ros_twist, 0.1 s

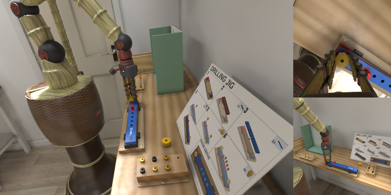R 448 1 79, -1 0 -100, 79 -61 0, 32. Base. Camera 777 -727 488, -29 83 -47, 96 26 -12

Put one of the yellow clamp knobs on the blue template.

twist: {linear: {x: 0.003, y: -0.001, z: 0.009}, angular: {x: -0.01, y: -0.01, z: -2.08}}
gripper: {position: 0.023}
cmd_vel: {linear: {x: 0.000, y: 0.000}, angular: {z: 0.00}}
